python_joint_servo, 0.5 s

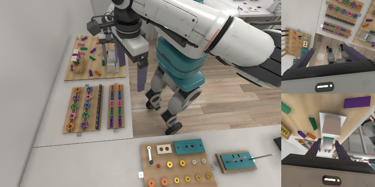R joints 64 93 -89 123 -63 36 -58, 376 -255 914, 30 64 -71, -90 43 0, 61. L joints 127 30 -99 94 -58 98 -117, 423 123 1168, 0 0 -100, 0 -100 0, 128. Torso joints 386. Base. Camera 569 419 1532, -30 -47 -83, -86 52 2
right.servo_j([1.125, 1.629, -1.553, 2.154, -1.098, 0.620, -1.012])
right.gripper.move(0.061)
left.servo_j([2.210, 0.526, -1.722, 1.634, -1.011, 1.713, -2.036])
left.gripper.move(0.128)
torso.move(0.386)
base.move(0.000, 0.000, 0.000)

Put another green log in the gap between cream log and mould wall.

right.servo_j([1.184, 1.702, -1.372, 2.226, -1.365, 0.789, -0.463])
